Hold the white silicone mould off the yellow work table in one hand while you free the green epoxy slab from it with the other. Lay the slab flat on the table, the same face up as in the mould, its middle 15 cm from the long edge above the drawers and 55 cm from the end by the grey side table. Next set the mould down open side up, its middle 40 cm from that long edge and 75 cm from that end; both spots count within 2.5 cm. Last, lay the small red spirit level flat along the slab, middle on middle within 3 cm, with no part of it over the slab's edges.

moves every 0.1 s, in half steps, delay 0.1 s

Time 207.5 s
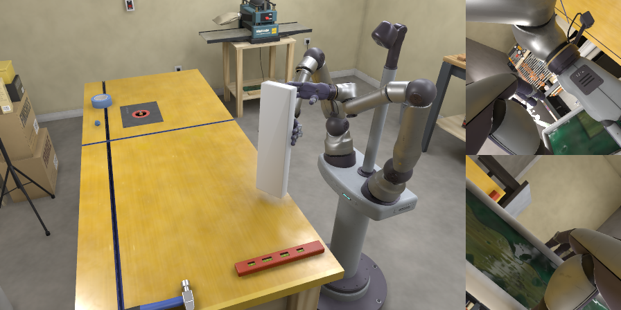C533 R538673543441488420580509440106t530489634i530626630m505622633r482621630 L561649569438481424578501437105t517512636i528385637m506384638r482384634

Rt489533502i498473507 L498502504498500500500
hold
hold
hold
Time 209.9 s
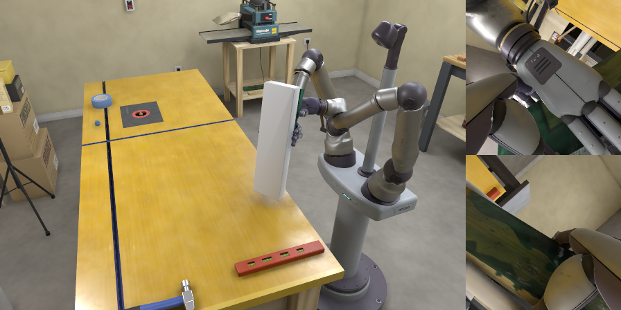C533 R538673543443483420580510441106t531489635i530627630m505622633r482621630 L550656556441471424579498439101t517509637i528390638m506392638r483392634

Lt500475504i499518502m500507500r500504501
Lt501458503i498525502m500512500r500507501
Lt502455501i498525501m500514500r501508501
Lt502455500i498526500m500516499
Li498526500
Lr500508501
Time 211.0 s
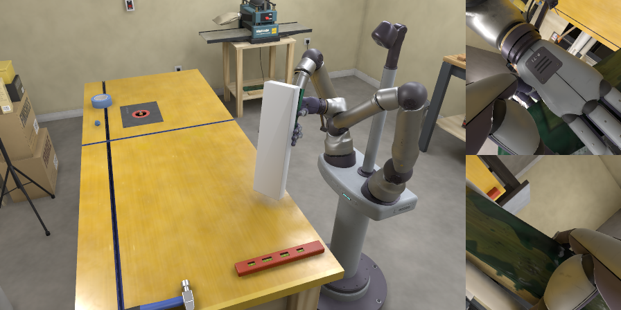C533 R538673543443482420580510441106t530489635i530627630m506622633r482621630 L550655557441471424580498439093t518504638i527395638m506394638r483394634

R500502498504502498500 L511436517504500500500t498456500i498525501
R500504496506500496500 L511414517508502497500
R500504496507500493500 L509398513512502495500
R502506498511500491500t493533502i498474507 L504384506515502493500t495456500i499525501
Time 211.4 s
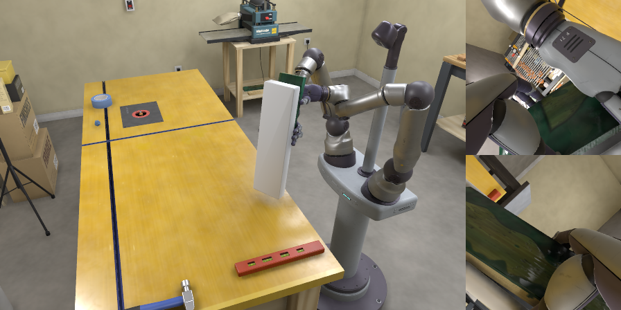C533 R538673543442487420580510441106t529489635i530627630m505623633r482622629 L552642559441476423580497440093t520504638i527394638m506395638r483395634

R500508498511498491500 L498378498517502489500
R500508498511498491500 L491376489517502489500
R500506500511500491500 L487374483517500491500
R500504500509500493500t494533502i498474507r500497501 L484380481515500493500t495457500i499525501
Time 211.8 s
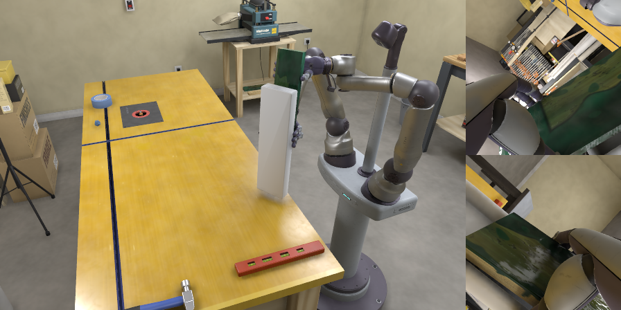C533 R539675543442498419581510442106t529489635i530627630m506623633r482622629 L550618557440492421580497440093t519504638i527394638m505395638r483395634

R500502500507500493500 L487382483512502495500t494457500i499525501
R500500500506500496500 L491388489508502497500i499525501
L498392496504500500500i499525501
R500500500t495533502r499497501 L502402500i499525501
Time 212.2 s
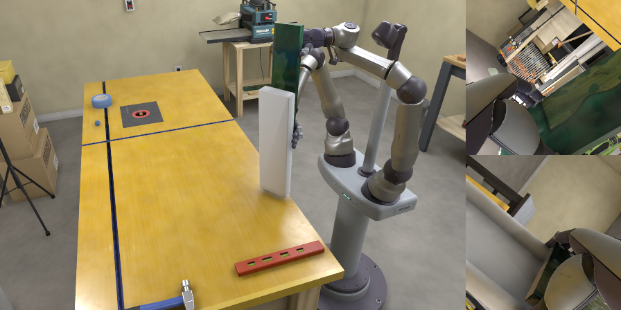C533 R539676543442505419581510443106t529489635i530627630m506623633r482622629 L547595554439502421579498439093t518504638i527395638m506395638r483394634

L504420504i499525501
L504450502t495457500i499525501
L502478502i499525501
L502492498i499525501r501507500
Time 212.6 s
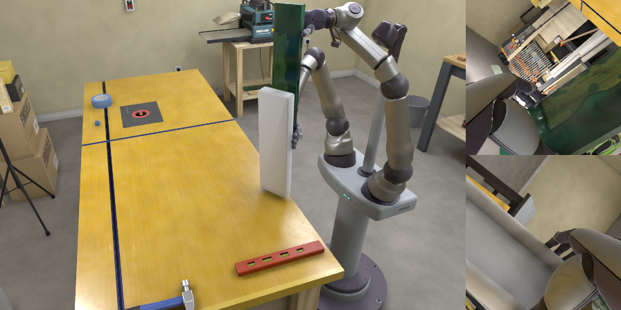C533 R538676543442505419581510443106t530489635i530627630m505622633r482621630 L547582555439502420579498439093t517504638i527395638m505394638r483394634

Li499525501
R496496504500502500500 L504496498i499525501
R473494518500510496500 L519490490t495457500i499525501
R447492534500518494500 L535482483i499525501r501508500
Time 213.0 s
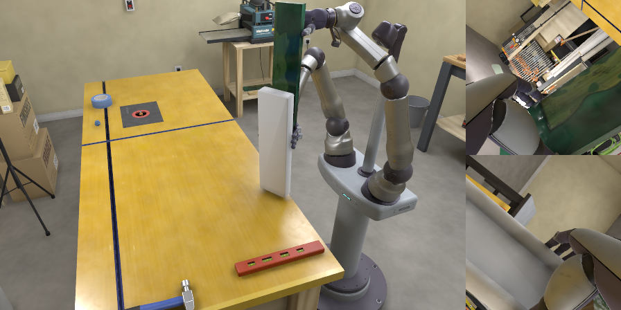C533 R538676544441505419581509442106t530489635i530627630m505622633r482622630 L548582554439501420580498439093t517504638i527395638m506394638r483394634

R429490544501524492500 L537480481i499526501
R424490548501528490500 L525486488i499525501
R418490553501532486500 L517490493i499525501r501509501
R422492550501532484500 L512494497t495457500i499525501
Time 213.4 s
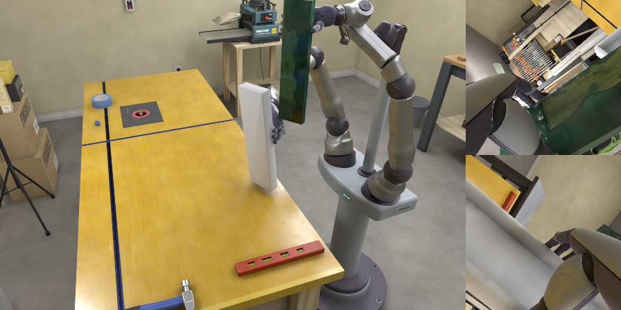C533 R521675554428511432569504428106t530489635i530627630m506622633r482621630 L554579551440501420580498439093t517504638i527395638m506394638r483394634

R422490549499532482500 Li499525501
R427488546499532482500 Li499525501
R429486546496532480500 Li499525501r501508501
R433482544496532480500 Li500525501
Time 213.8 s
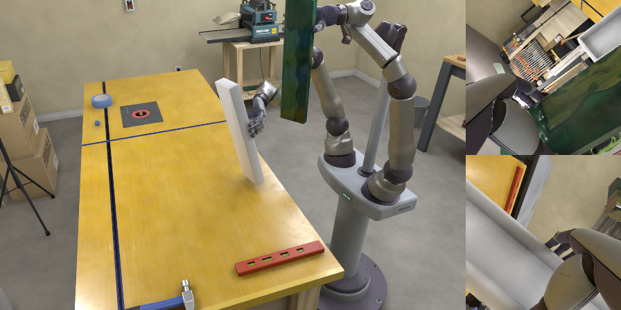C533 R504674565416522451549496413106t530489635i530627630m505622633r482621630 L555578551439501420580498439093t517504638i527395638m506394638r483394634

R439484539494530480500 Li500525501
R441486537492530481500 Li500525501
R445490537492530479500 Li500525501
R449490534492528479500t495533502m499489501r499497501 L502500498t494458500i500525501
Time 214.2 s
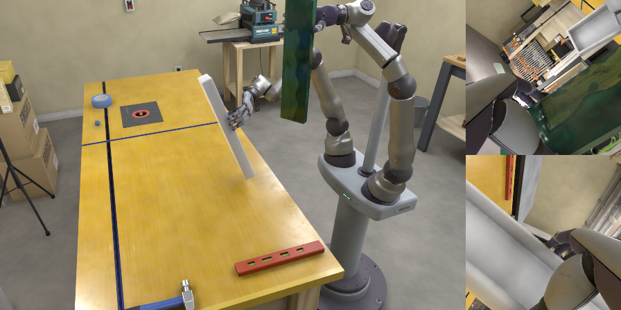C533 R490673574411534470527486405106t530489635i530627630m506622633r482621630 L555578551440501420580498440093t517504638i527395638m506394638r483394634

R452492532490526479500 L500516500500500500500i500525501
R454496530490526477500 L496538502502498500500i500525501r501507500
R454498530490528477500 L492556505502496498500i500525501
R458502529488526477500 L487566507502496498500i500525501
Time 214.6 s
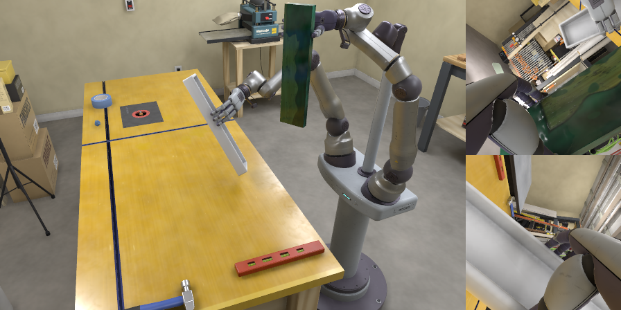C533 R479673582414548485504477403106t530489635i530627630m506622633r482621630 L555584551440502420580499440093t516504638i527395638m506394638r483394634

R462508525488524477500 L477572512502496498500t495458500i500525501m500515500r501508501
R462512525490524477500 L467578519504496498500i500525501r501509501
R466520523490524475500 L458580522504494498500t496458500i500525501
R470524523490524475500 L452578524504494500500i500525501m500516499
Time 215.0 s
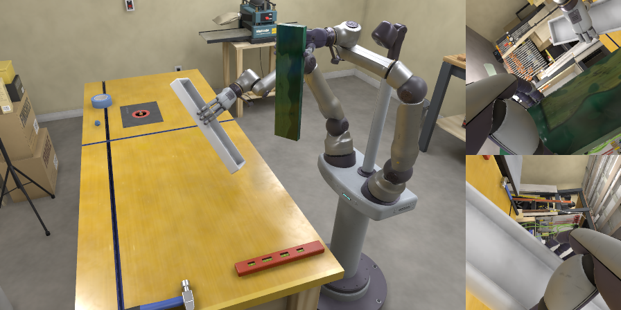C533 R471677588422563496481471406106t530489635i530626630m505622633r482621630 L549601554443504418582499443093t516504638i527395638m506394638r483394634

R470530523488524473500t496533502m499489501r499497501 L444576531504494498500i500525501r500508501
R471532518488522473500m499489502r499497501 L442570531504496498500i500525501
R473536518490522473500m499489502r499497501 L438568533502496498500i500525501
R477536516490522475500m499489502r499497501 L438564531502494500500i500526501
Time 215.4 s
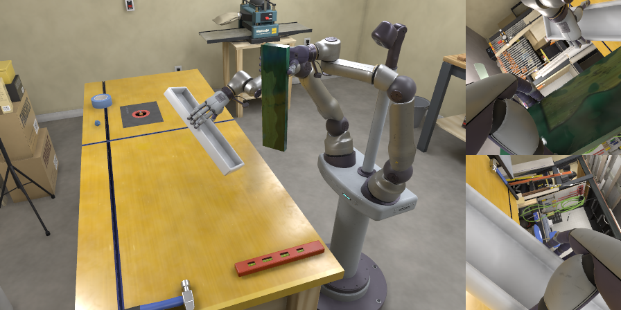C533 R465686593437577503459470414106t530489635i530626630m505622633r482621630 L536618560447507416584499446093t516504638i527395638m506394638r483394634

R477538518488524475500m499489501r499497501 L438566533504494498500i500526501
R479540516488524475500m499489501r499497501 L438566531504494498500i500525501
R483542513488522475500t497533502m499489501r499497501 L440566531504494498500i500525501
R483544515488522475500m499489501r499497501 L440568531504494498500t497458500i500525501
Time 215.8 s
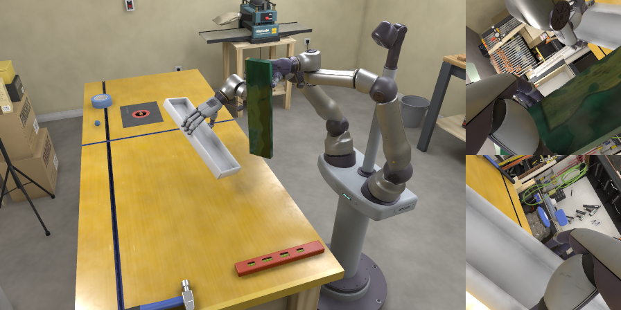C533 R461696596454588506439474425106t530489635i530626631m505622633r482621630 L523633567451510413587500451093t516504638i527395638m506394638r483394634

R485546513488522475500m499489501r499497501 L452564524504494500500i500526501
R487546511488524473500m499489501r499497501 L464560521504496500500i500526501
R487546511488524473500t498534502m499489502r499497501 L477556514504496498500i500526501
R489546511488522475500m499489502r499497501 L487546507502496498500i500526501r500508500
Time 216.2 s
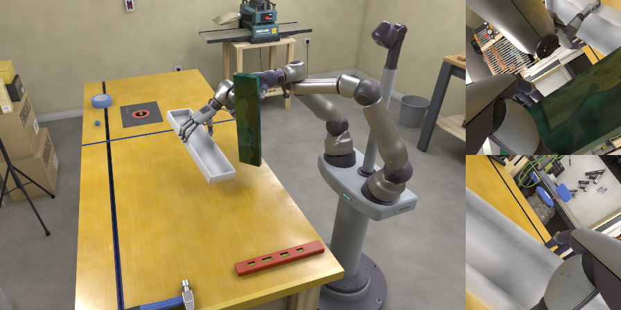C533 R458708599474596505423482439106t529489635i530626631m505622633r482621630 L513648572455513412589500454093t516504638i527395638m505394638r483394634

R493544509488520477500m499489502r499497501 L494526502i500526501
R495540506488520477500t499534502m499489502r499497501 Li500526501r500508500
R496536506488518479500m499489502r499497501 Li500526501
R496530504491516483500m499489501r499497501 Li500525501r500509501
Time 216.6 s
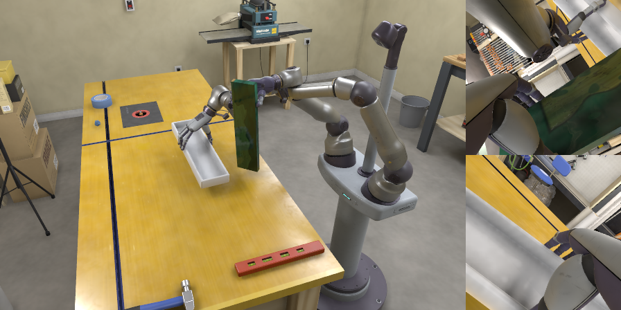C533 R457718601492600499412493454106t529489635i530626631m505622633r482622630 L512653572456513411590500456093t516504638i527395638m505394638r483394634

R500514502493510491500m499489501r498497501 Li500526501r500509501
R500500500t500534502m499489501r498497501 Lt496459500i500526501r500509501
Rm499489502r498497501 Li500526501r500509501
Rm499489502r498497501 Li500525501r500509501
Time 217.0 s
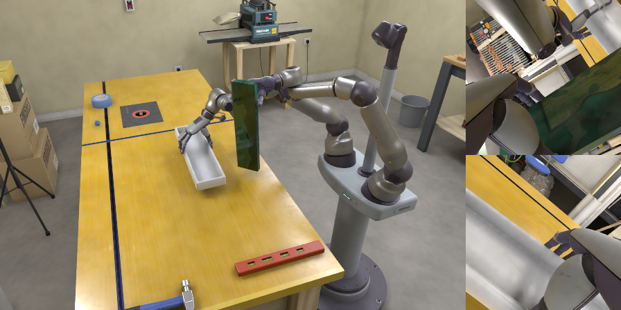C533 R457722601498600497409496459106t529489635i530626631m505622633r482622630 L512653572456513411590500456093t516505638i527395638m506395638r483394634

R502494500m498489502r498497501 L502500500i500525501r500508501
Rt501534502m498489502r498497501 L497520492502498500500i500525501r500508501
Rm498489502r498497501 L495540486i500525501r500508501
Rm498489501r498497501 L493542487i500525501r500508501
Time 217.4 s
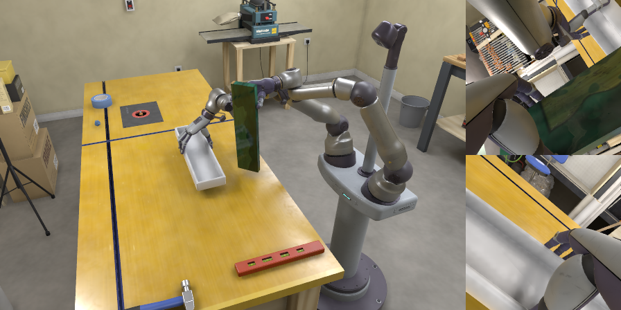C533 R457722601498600497409496459106t530489635i530626631m506622633r482622630 L511656571457514411590500456093t516505638i527395638m505395638r483394634

Rm498489501r498497501 L495530486504498500500i500525501r500508500
Rm498489501r498497501 L490514473510492497500t497458501i500525501r500508500
Rm498490502r498497501 L484506457515486493500i500525501r500508500
Rm498490502r498497501 L479508441521482490500i500525501r500509501
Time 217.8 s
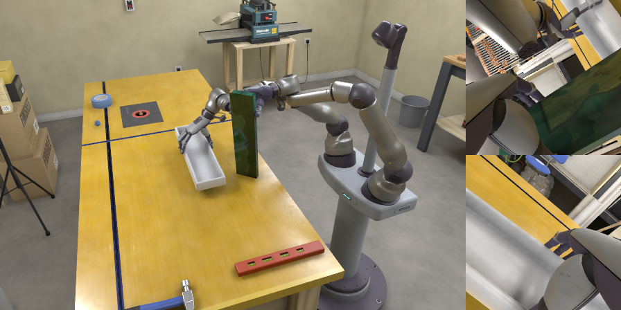C533 R457722601497600497409496459106t530489635i530626631m505622633r482621630 L510662566460519410592502460093t515505637i527395638m506395638r483394634

Rm498490502r498497501 L481510435523480490500t498458501i500524501r500509501
Rm498489501r498497501 L486514429525478490500t499458501i500524501m500514500r500509501
Rt501534501m498489501r498497501 L492518424525476490500i500524501r500508501
Rm498489501r498497501 L500522422527476492500i500524501r500508501
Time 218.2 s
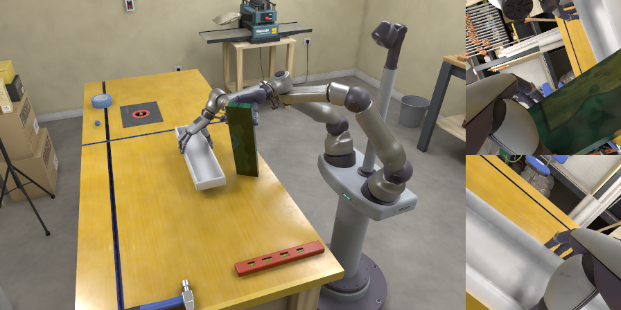C533 R457722601497600497409496459106t530489635i530626631m505622633r482621630 L507665551476537410597501475094t514506637i527396638m505395638r483394634

Ri497475507m498489502r498497501 L506524421528476494500t500458501i500524501r499508501
Ri497475507m498489502r498497501 L516526422528476496500i500524501r499508501
Ri497475507m498489502r498497501 L522528426526476498500i500524501r499507500
Rm498489502r498497501 L530532425528476500500t501458501i500524501m499515499r499507500
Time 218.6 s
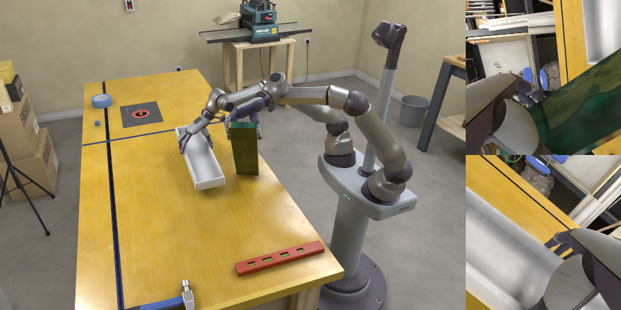C533 R457722601497600497409496459106t531489635i530627630m505622633r482621630 L510672535494556418600501493094t515505637i527395638m505395638r483394634

Rm498489502r498497501 L534536429528476500500i500524501m499515499r499507500
Rm498489502r498497501 L541538434528474502500i500525501m499515499r499508501
Rm498489501r498497501 L547544438528474502500i500525501m499515499r499508501
Rt499533501m498489501r498497501 L554546443526474504500i500525501m499515499r499508501
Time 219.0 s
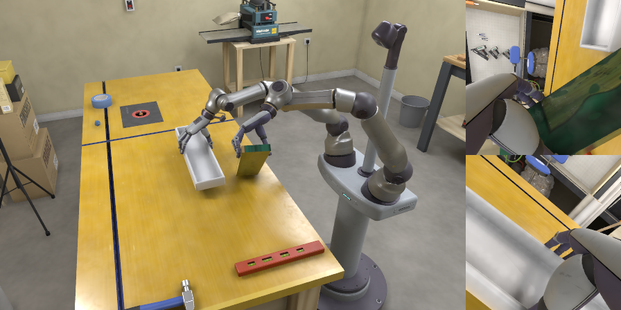C533 R457722601498600497409496459106t531490635i530627630m505623633r482621630 L518681520507572431599501511094t516505638i527395638m505395638r483394634

Rm498489502r498497501 L556550449529476506500i500525501m499515499r499508501
Rm498489502r498497501 L557554455529478506500i500525501m499514499r499508501
Rm498489502r498497501 L553562456531480508500i500525501m499514499r499507500
Rm498488502r498497501 L538570455533488509500i500525501m499514499r499507500
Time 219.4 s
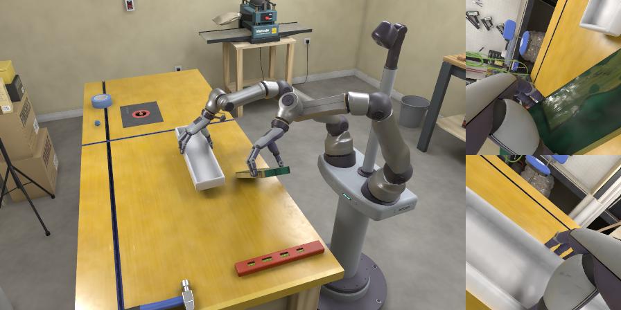C533 R457722601498600497409496459106t531490635i530627630m506623633r482621630 L531694510514585450596501528094t516505638i527395639m505395638r483394634

Rm498488502r498497501 L522578454533496509500i500524501m499514499r499507500
Rm498489502r498497501 L511584463533500509500i500525501m499514499r499508501
Rt498533502m498489502r498497501 L504588476535500511500i500525501m499515499r499509501
Rm498489502r498497501 L494590496535500511500t501458501i500525501m499515499r499508501
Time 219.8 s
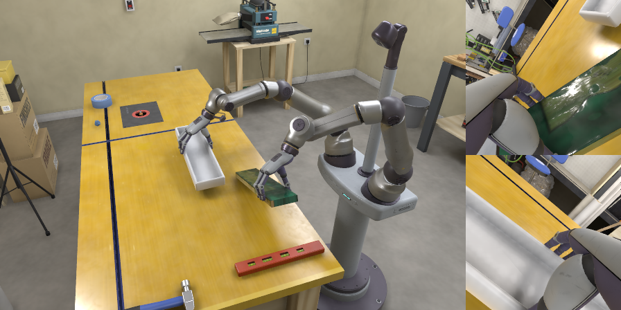C533 R457722601498600497409496459106t531490635i530627630m506623633r482621630 L535713502509596473595500532094t515505637i527395639m506395638r483394634

Rm498489502r498497501 L483590517533500509500i500524501m499514499r499508501
Rm498489502r498497501 L475580538529500508500i500524500m499514499r499508501
Rm498489501r498497501 L468562555523500508500i500524500m499515499r499508501
Rt500534501m498489501r498497501 L461548569519500507500i500524501m499515499r499508501
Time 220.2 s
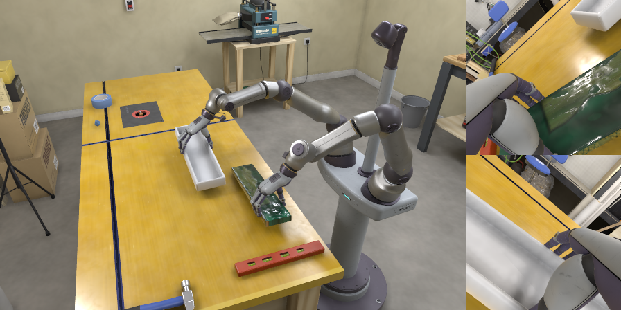C533 R457722601497600497409496459106t530489635i530626631m505622633r482621630 L531732508502600496595499532093t515505637i527396638m506395638r483394634

Rm498489501r498497501 L460532573512498505500t503458501i501524501m499515499r499508501
Rm498489501r498497501 L462514571506498504500i501524501m499515499r499507500
Rm498489502r498497501 L467502563i500524501m499515499r499507500
Rm498489502r498497501 L474500550502500500500i500524501m499515499r498507500
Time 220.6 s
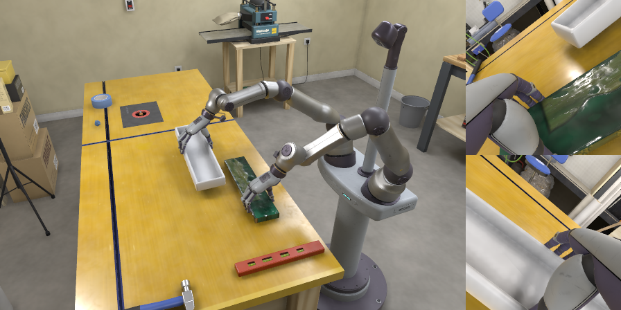C533 R457722601497600497409496459106t530489635i530626631m506622633r482621630 L522738523499600504595500532093t515505637i527396638m506395638r483394634

Rm498489502r498497501 L479504538504500502500t504459501i500524501m499515499r499508501
Rm498489502r498497501 L488502523502500502500i500524501m499515499r499508501
Rm498489502r498497501 Li501524501m499514499r498508501
Rm498489502r498497501 Li501524501m499514499r498508501
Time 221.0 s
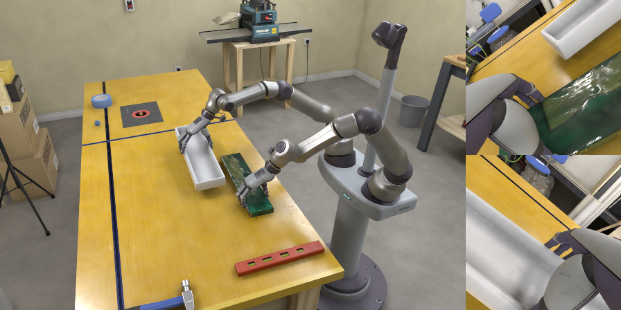C533 R457722601497600497409496459106t530489635i530626631m506622633r482622630 L518739530498600505595500532093t515505637i527396638m506395638r483394634

Rm498489502r498497501 Li501524501m499515499r498508501
Rm498489502r498497501 L502506500t503469502i500518501m499511499r499506501
Rm498488501r498496501 Lt500490502i500506501m500504500r500502500
Rm498488501r498496501 Lt499500500i500499500m500499500r500499500
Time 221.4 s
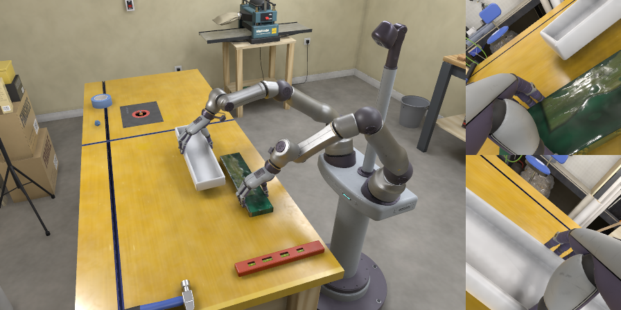C533 R457722601497600497409496459106t530489635i530626631m506622633r482622630 L518739530498600505595500531094t516505637i527395638m505395638r483394634

Rt500533501m498489501r498497501 Lt499501500i500499500m500498500r500498500
Rm498489502r498497501 Lt499501500i500498500m500498500r500498500
Ri497475507m498489502r498497501 Lt500501500i500498500m500498500r500497500
Rm498489502r498497501 Lt500501500i500497501m500493500r499493500
Rm498489502r498497501 Lt501502500i500496500m500492500r499492500
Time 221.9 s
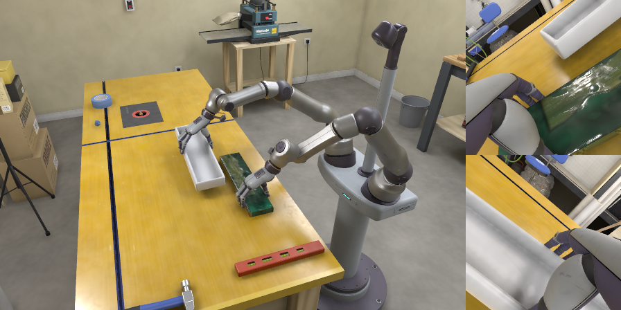C533 R457722601497600497409496459106t531489635i530626631m506622633r482621630 L519740530498600505595500532101t515510636i528392638m505392638r483392634

Rm498488502r498497501 L500500498t501502500i501494499
Rm498488502r498497501 Li501494498
Rm498488502r498497501 Li500497499
Rm498489502r498497501
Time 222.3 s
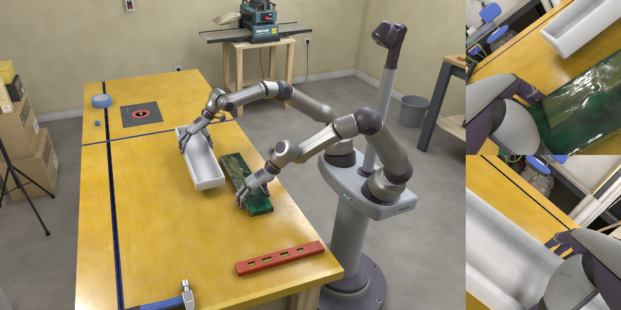C533 R457722601498600497409496459106t531489635i530627631m505622633r482621630 L519740530498600505595500532105t516512636i528385637m506385638r482384634

R498496500m498489502r498497501 L500498500i500501500
R482500497494500500500m498488502r498497501 L500490500
R465508495492500499500m498488502r498497501 L500478500
R468524497492500499500m498488501r498497501 L500462500
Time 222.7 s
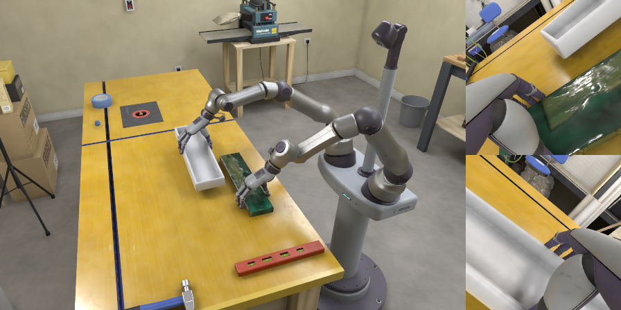C533 R455723601497600495409496459106t531489635i530627631m505622633r482622630 L518739530498600505595500532105t517512636i528385637m506384638r482384634

R480542496492500501500m498489502r498497501 L502450500500498500500t500494501i499506501m500503499r500503500
R488542499492500501500m498489502r498497501 L504446494498488500500t500489501i499512501m500508499r501508500
R494536500m498489502r498497501 L504448480496478500500t500485501i499515501m500511500r501511500
R498524502496500500500m498488501r498497501 L507452465496470500500t500488500i499512500m500513500r501511500
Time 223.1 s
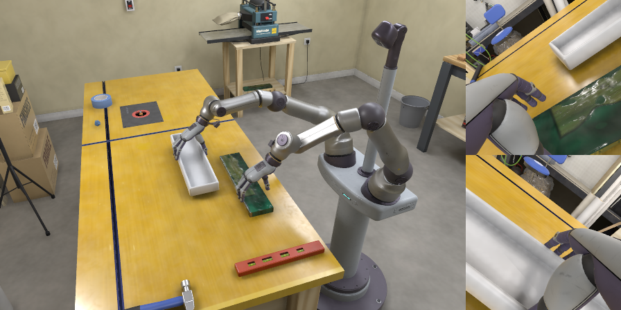C533 R450731600498600491409495459106t531489635i530627631m506622633r482622630 L519729529498600505594500535100t517506637i528391638m505388638r483387634

R502522498t500526503i498482506m499491501r498498501 L512462449496466500500t500495500i500505500m500513500r501511500
R502510500t500508502i499494503m499497501r499499500 L513468437498464500500t500496500i500505500m500505500r501509500
Rt500500499i500501500m500501500r500501500 L514474429498462498500t500499500i500501500m500499500r500504500
Rt500499499i500501499m500502499r500501499 L516482424500464498500t500492500i500504500m500499500r500503500
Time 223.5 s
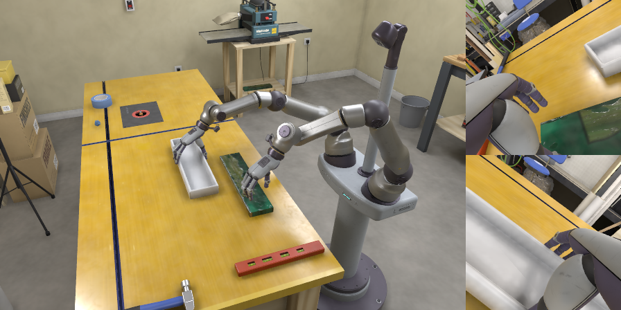C533 R450736600497599490409493459106t531489635i530627630m505623633r482622630 L521720519497600502582501557076t517495637i527402638m506402638r484401634

R502504500t500499499i500502498m500502498r500502498 L515486418500462498500t500499500i500501500m500503500
Rt500498499i500502498m500502498r500503498 L515490416500462498500t500494500i500504500m500503500
R502502494498500502500t500497498i500503497m500503498r500504497 L515494418498462498500t500502500i500499500m500503500
R507500461495494510500m500501500r500502499 L517498418498464498500i500499500
